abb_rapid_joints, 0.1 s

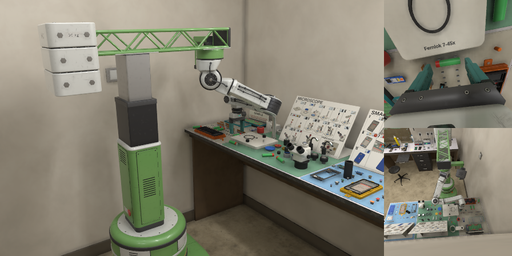R joints 31 65 -107 127 60 -92 9, 672 203 41, 0 0 -100, -100 -2 0, 79. Torso joints 398. Base. Camera -643 -1449 671, 49 83 -28, 86 -51 -3
MoveAbsJ [30.6,65.1,-107.5,127.4,59.9,-92.5,8.7], vmax, fine, tool0;
g_MoveTo 79.0;
Set_torso [398.3];
Set_base [0.0,0.0,0.0];

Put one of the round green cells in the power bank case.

MoveAbsJ [30.7,64.3,-108.7,126.5,58.5,-91.6,8.3], vmax, fine, tool0;
Set_base [0.3,0.1,0.0];
